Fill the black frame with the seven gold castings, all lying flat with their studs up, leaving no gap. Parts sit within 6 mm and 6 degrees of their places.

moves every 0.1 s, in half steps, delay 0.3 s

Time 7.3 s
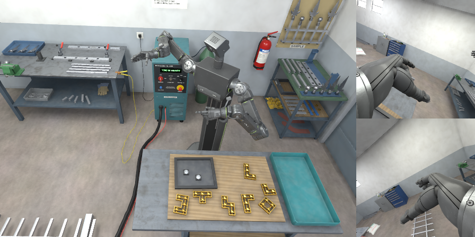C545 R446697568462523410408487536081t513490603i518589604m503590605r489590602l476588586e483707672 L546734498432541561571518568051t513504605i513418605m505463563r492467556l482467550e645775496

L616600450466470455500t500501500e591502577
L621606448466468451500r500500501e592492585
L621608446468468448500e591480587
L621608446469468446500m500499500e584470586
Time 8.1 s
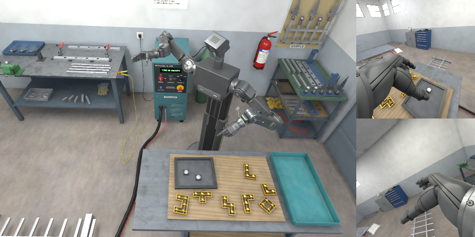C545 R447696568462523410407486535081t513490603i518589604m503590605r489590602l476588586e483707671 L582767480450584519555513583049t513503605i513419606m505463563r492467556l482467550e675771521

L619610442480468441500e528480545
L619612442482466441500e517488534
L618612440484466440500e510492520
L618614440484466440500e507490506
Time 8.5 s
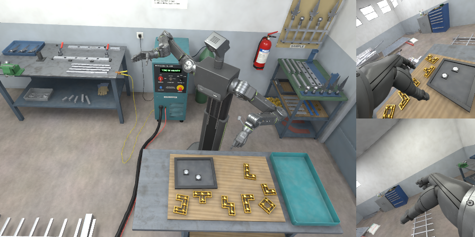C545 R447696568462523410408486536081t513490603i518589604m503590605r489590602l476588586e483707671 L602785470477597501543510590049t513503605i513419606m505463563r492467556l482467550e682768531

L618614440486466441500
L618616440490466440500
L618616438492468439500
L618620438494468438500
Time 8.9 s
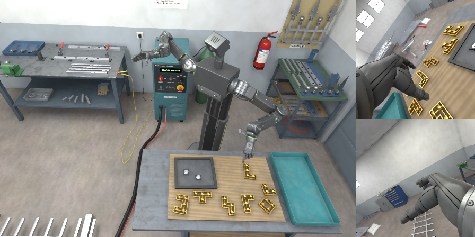C545 R447696568462523410408486536081t513490603i518589604m503590605r489590602l476588586e483707671 L622804460510599491528506596049t513503605i513419606m505463563r492467556l482467550e683766533

L617622436496468439500
L620622438498468439500
L610614441498470445500
L598602448501474451500e430580469
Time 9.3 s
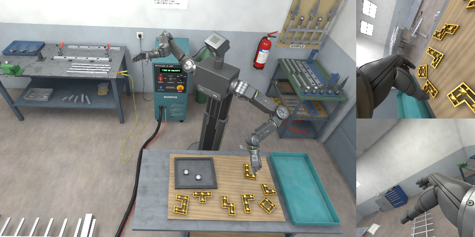C545 R447696568462523410408486536081t513490603i518589604m503590605r489590602l476588586e483707671 L642824450544590494512502599049t513503605i513419606m505463563r492467556l482467550e680766525

L573588462500480461500
L550578475502486471500
L527558486500492483500
L512534493
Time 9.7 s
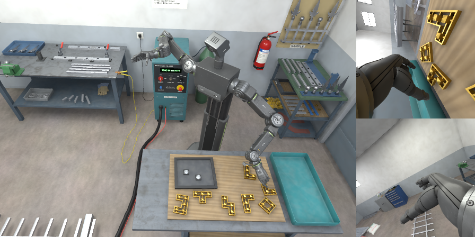C545 R447696568462524410408486536081t513490603i518589604m503590605r489590602l476588586e483707671 L661842440569572504495500600049t513503605i513419606m505463563r492467556l482467550e670776519

hold
hold
L501500502500500500500
hold
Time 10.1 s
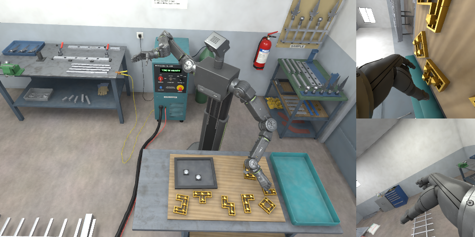C545 R447696568462524410408486536081t513490603i518589604m503590605r489590602l476588586e483707671 L663848439573568506492500600049t513503605i513419606m505463563r492467556l482467550e664782517

hold
L499514503
L501528502t500499500i500501500
L501536502t500498500i500502500r500500499
L501534502500502500500t500492501i500508501m500500498r500500498l500500498
L498524501t500497500i500503500m500501500r499500500l501500500
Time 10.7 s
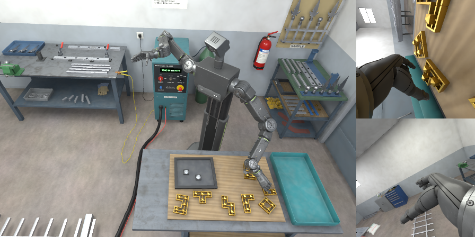C545 R447696568462523410408486536081t513490603i518589604m503590605r489590602l476588586e483707671 L663849439573568506492500600049t513503605i513419606m505463563r492467556l482467550e663783517

L501516502t500498499i500502499
Lm500500501r500500501l500500501
L501504502t500498499i500503499
Lt500495500i500505500
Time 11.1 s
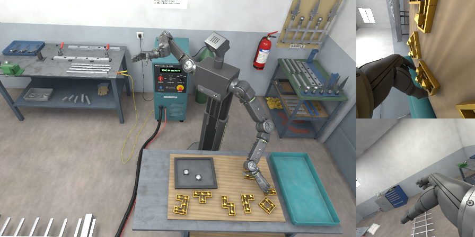C545 R447696568462523410408486536081t513490603i518589604m503590605r489590602l476588586e483707671 L663854439573568505493500600041t513498605i513425606m505464562r492467555l482467550e660786518

Lt500495500i500506500
Lt500499500i500502500
Lt500490500i500510500m500500499r500499499l500500499
Lt501481499i501519499m500500497r500500497l500500498
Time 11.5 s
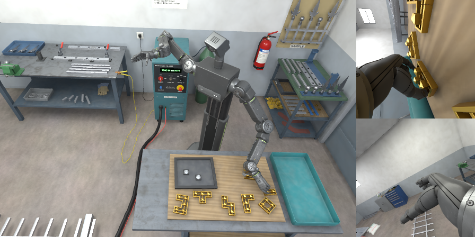C545 R447696568462523410408486536081t513490603i518589604m503590605r489590602l476588586e483707671 L663855439573568505493500600037t513495604i513428605m505463562r492466555l482467550e660786518

Lt501475497i502524496l501500498
L501498504i502523496m500500497r500500498l501500498
Lt501475497i502524496m500500497r500500498l501499498
Lr500500498
Li502523496m500500497r500500498l500500498
hold
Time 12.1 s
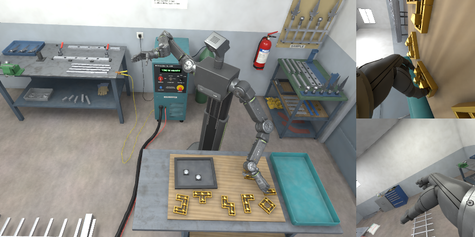C545 R447696568462523410408486536081t513490603i518589604m503590605r489590602l476588586e483707671 L663855439573568505493500600035t513494605i512430605m505463558r492466552l483467547e660786518

Lm500500498r500500498l500500498
Lm500500498r500500498
L501494502499500496500
L501488502499500492500
L499476503499500487500m500499498r500499499l500499499
L499462503501500487500
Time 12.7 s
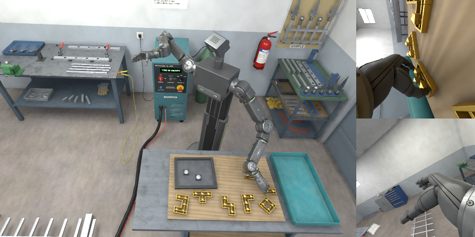C545 R447696568462523410408486536081t513490603i518589604m503590605r489590602l476588586e483707671 L663855439574567505493500600035t512494605i512430605m505463554r492467549l482466544e660786518

L495450504502502489500
L488444507502508493500
L473448514500520496500r499499499l500499499
L455458523499534498500
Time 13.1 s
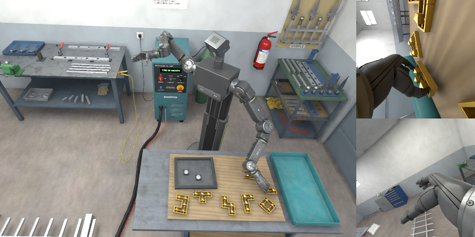C545 R447696568462523410408486536081t513490603i518589604m503590605r489590602l476588586e483707671 L663850439578563505493500600036t513494605i512430605m505462552r492466548l482465544e661785517

L439472530500546500500
L424482535500556500500
L413488541500564500500e538458509
L408494545500568500500e534456504
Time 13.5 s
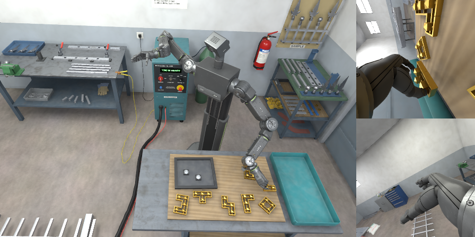C545 R447696568462523410408486536081t513490603i518589604m503590605r489590602l476588586e483707671 L655842442578561490513500599036t513494605i512430605m505462552r491465547l482464543e668779519

L406496546500570500500
L407498544501572502500
L407500544501572502500
L409500543501572502500
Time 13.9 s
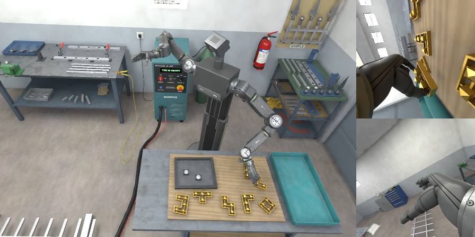C545 R447696568462523410408486536081t513490603i518589604m503590605r489590602l476588586e483707671 L642841447571561465545500590036t513494605i512430605m505462552r491465547l482464543e673773520

L410500545500570500500
L411500542500570500500
L411500542500572500500
L410500540500572500500
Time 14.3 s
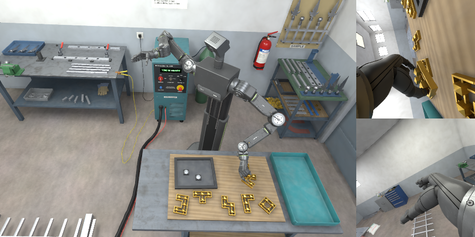C545 R447696568462523410408486536081t513490603i518589604m503590605r489590602l476588586e483707671 L627841453551561440576500565036t513494605i512430605m505462552r491465547l482464543e676768520

L410500540500572500500
L412500538500572500500
L412500538502572499500
L412500538500572500500
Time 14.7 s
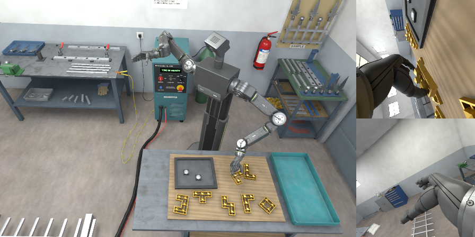C545 R447696568462523410408486536081t513490603i518589604m503590605r489590602l476588586e483707671 L611841459524561425595500530036t513494605i512430605m505462552r491465547l482464543e677766519

L411500536501572502500
L411500536501572502500
L413500535502572499500
L412500533500572500500
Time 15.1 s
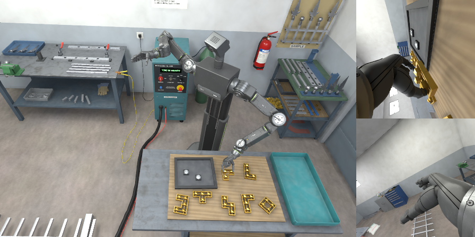C545 R447696568462523410408486536081t513490603i518589604m503590605r489590602l476588586e483707671 L595841465493561421600500491036t513494605i512430605m505462552r491465547l482464543e675767518

L412500533500572500500
L411498531500570500500
L411498531500570500500
L410498532500572500500
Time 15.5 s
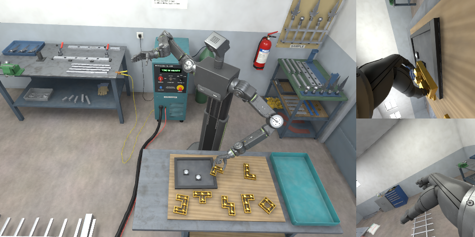C545 R447696568462523410408486536081t513490603i518589604m503590605r489590602l476588586e483707671 L578842471459561433585500448036t513494605i512430605m505462552r491465547l482464543e671774518

L409500530500572500500
L409498530500572500500
L408500528502570499500
L406500529502570499500
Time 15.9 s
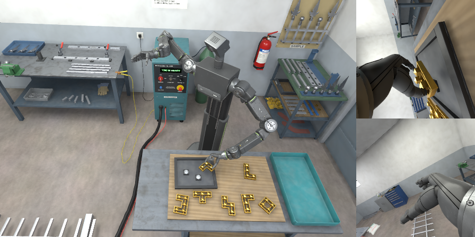C545 R447696568462523410408486536081t513490603i518589604m503590605r489590602l476588586e483707671 L564842476438561451562500422036t513494605i512430605m505462552r491465547l482464543e661782514

L413502529500566500500
L422504525500558500500
L439508521499546498500
L456518514499534498500
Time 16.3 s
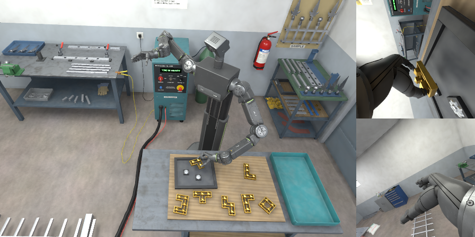C545 R447696568462524411408486536081t513490603i518589604m503590605r489590602l476588586e483707672 L548842482424561479527500404036t513494605i512430605m505462552r491465547l482464543e643788507

L474526510500522500500
L488536507
L497532503500504500500
L501522504
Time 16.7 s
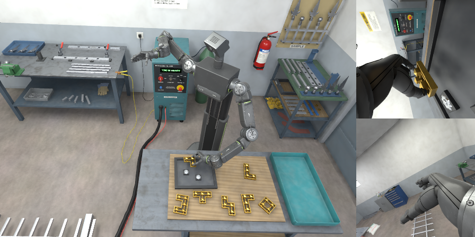C545 R447696568462523410408487536081t513490603i518589604m503590605r489590602l476588586e483707672 L539846485421561497503500400036t513494605i512430605m505462552r491465547l482464543e629790503

hold
L503502501
hold
hold
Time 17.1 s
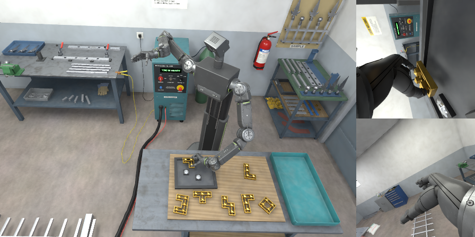C545 R447696568462523410408486536081t513490603i518589604m503590605r489590602l476588586e483707672 L539849486421562498503500400036t513494605i512430605m505462552r491465547l482464543e626792504

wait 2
L503502501
L503506501500498500500
L503510501
L503514501
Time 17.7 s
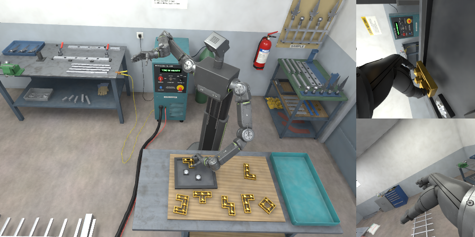C545 R447696568462523410408486536081t513490603i518589604m503590605r489590602l476588586e483707672 L539850485421562498503500400036t513494605i512430605m505462552r491465547l482464543e626792504

L503516501
L503518501
L503516503
L503512503
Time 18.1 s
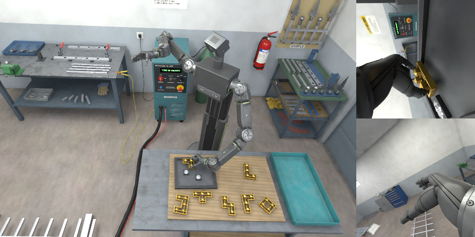C545 R447696568462523410408486536081t513490603i518589604m503590605r489590602l476588586e483707672 L539852485421562497504500400036t513494605i512430605m505462552r491465547l482464543e625792504

hold
hold
L501500502
hold
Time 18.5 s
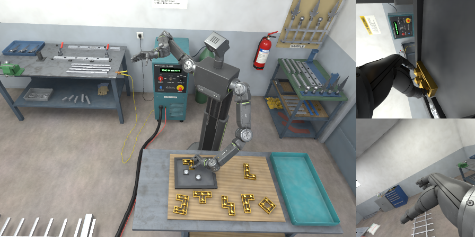C545 R447696568462523410408486536081t513490603i518589604m503590605r489590602l476588586e483707672 L539854486421562497504500400036t513494605i512430605m505462552r491465547l482464543e624793505

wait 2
L502500499499500496500t500487499i501512499
L502498499500500494500t501500500i501500500
Lt500501500i500499500
Lt500502500i500499500
Lt500502500i500499500
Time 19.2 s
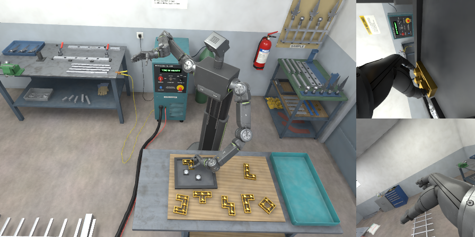C545 R447696568462523410408487536081t513490603i518589604m503590605r489590602l476588586e483707672 L539854486423564497504500400038t512495604i512428605m505462552r491465547l482464543e623793505

Lt500502500i500498500
Lt500506500i500492500m500501504r500501503l500502502
Lt500504500i500493500m500502506l500501502
Lm500501506r500502504l501502505
L501494502m500500505r500500505l500500503
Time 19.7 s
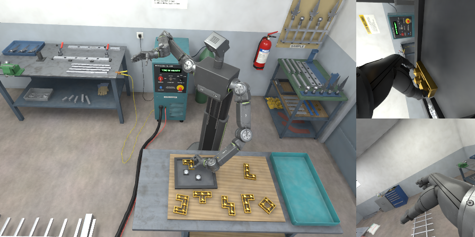C545 R447696568462523410408487536081t513490603i518589604m503590605r489590602l476588586e483707672 L539854485423564497504500400044t512499604i512424605m505463553r491465548l482465543e623792504

L501488502m500500504r500500504l500500502
L503476501t500501500m500500503r500499503l500500501
L503464501r500500502l500500501
L510456498500496500500l500500501e528492496
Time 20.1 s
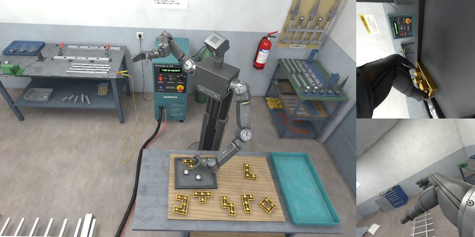C545 R447696568462523410408486536081t513490603i518589604m503590605r489590602l476588586e483707672 L539854486423564497504500400048t512502604i512420605m505464561r491466554l482466547e624792504

L521452492500490500500l500500501e542490499
L542458480499480498500e563488504
L563468468499468498500e582482507
L587478454501454497500l501500501
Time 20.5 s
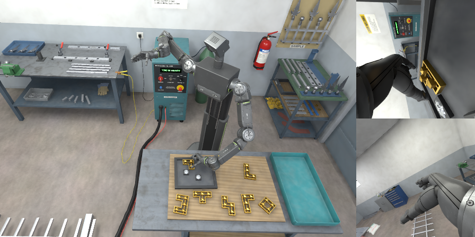C545 R447696568462523410408487536081t513490603i518589604m503590605r489590602l476588586e483707672 L540847485424564496506500400049t512503604i512420605m505464562r491466555l481466549e628791503

L607486443501442497500
L621490435501434497500
L628494430501430497500l500501501
L629494430501428497500
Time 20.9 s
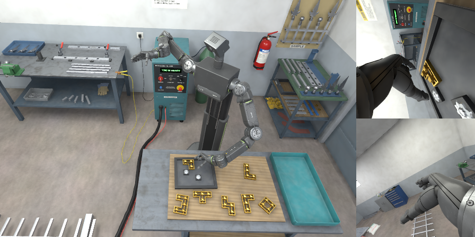C545 R447696568462523410407486536081t513490603i518589604m503590605r489590602l476588586e483707672 L554843476429566475533500405049t512503604i512420605m505464562r491466556l482466550e644787505

L627496428503428497500
L627498428503428497500
L624498427504428499500
L626498427501428497500
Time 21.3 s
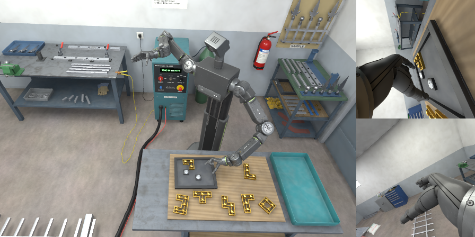C545 R447696568462523410408486535081t513490603i518589604m503590605r489590602l476588586e483707672 L573842465443568453564500423049t512503604i512420605m505464562r491466556l482467550e661779511

L626498427502428499500
L626498427503428497500
L626500427504428499500
L625500425504426499500
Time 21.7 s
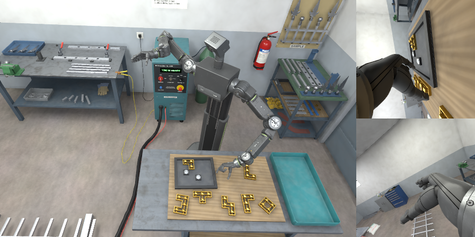C545 R447696568462523410408486535081t513490603i518589604m503590605r489590602l476588586e483707671 L594842452467569436589500455049t512503604i512420605m505464562r491466556l482467550e671772515

L625500425504426499500
L625500423504426499500
L625500423504428500500
L625502423503428501500
